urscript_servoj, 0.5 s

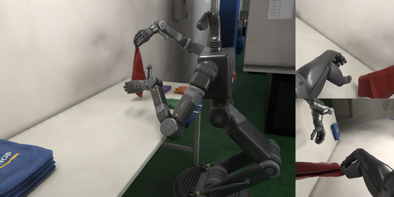R joints 106 38 -63 91 102 -59 -50, 562 -61 1193, 66 23 -71, -12 97 20, 0, tips 16 39 124, 22 52 126, 5 50 125, -13 47 121, -27 49 110. L joints 26 35 -24 132 12 -62 109, 516 124 972, 54 -77 -34, -82 -58 0, 46, tips 15 -16 124, 21 -77 125, 4 -78 125, -13 -78 122, -28 -80 109. Torso joints 229. Base. Camera -205 1444 1405, 40 -85 -33, -91 -41 -3
servoj([1.8414, 0.6689, -1.1062, 1.5930, 1.7757, -1.0236, -0.8809]) # right
rq_move(255) # right
set_thumb([0.016, 0.039, 0.124]) # right
set_index([0.022, 0.052, 0.126]) # right
set_middle([0.005, 0.050, 0.125]) # right
set_ring([-0.013, 0.047, 0.121]) # right
set_little([-0.027, 0.049, 0.110]) # right
servoj([0.4603, 0.6042, -0.4140, 2.3103, 0.2146, -1.0877, 1.9096]) # left
rq_move(133) # left
set_thumb([0.015, -0.016, 0.124]) # left
set_index([0.021, -0.077, 0.125]) # left
set_middle([0.004, -0.078, 0.125]) # left
set_ring([-0.013, -0.078, 0.122]) # left
set_little([-0.028, -0.080, 0.109]) # left
set_torso([0.229])
set_base([0.000, 0.000, 0.0000])

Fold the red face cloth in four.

servoj([1.6399, 0.7230, -0.9260, 1.6123, 1.9990, -0.9455, -1.2200]) # right
set_thumb([0.021, 0.079, 0.101]) # right
set_index([0.018, 0.027, 0.113]) # right
set_middle([0.005, 0.040, 0.119]) # right
rq_move(134) # left
set_thumb([0.015, -0.017, 0.124]) # left
set_index([0.021, -0.076, 0.125]) # left
set_middle([0.004, -0.077, 0.125]) # left
set_little([-0.028, -0.079, 0.109]) # left
set_base([0.000, 0.000, 0.0001])
